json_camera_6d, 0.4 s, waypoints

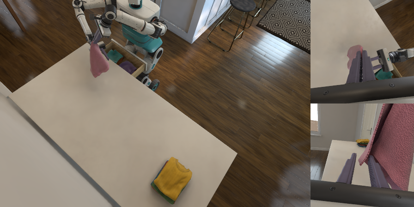R -386 -340 1454, 56 75 -35, -83 46 -33, 32. L -391 -405 1224, -56 37 74, -38 -91 17, 3. Base. Camera 2128, 9 -47 -88
{"right": {"position": [-0.386, -0.340, 1.454], "rotation": [0.086, -0.472, -0.878, -0.825, 0.460, -0.328], "gripper": 0.032}, "left": {"position": [-0.391, -0.405, 1.224], "rotation": [-0.732, 0.188, -0.655, -0.382, -0.909, 0.165], "gripper": 0.003}, "base": [0.000, 0.000, 0.000]}

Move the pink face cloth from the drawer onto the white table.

{"right": {"position": [-0.384, -0.337, 1.454], "rotation": [0.086, -0.471, -0.878, -0.826, 0.459, -0.327], "gripper": 0.032}, "left": {"position": [-0.391, -0.406, 1.224], "rotation": [-0.732, 0.186, -0.655, -0.380, -0.910, 0.167], "gripper": 0.000}, "base": [0.000, 0.000, 0.000]}
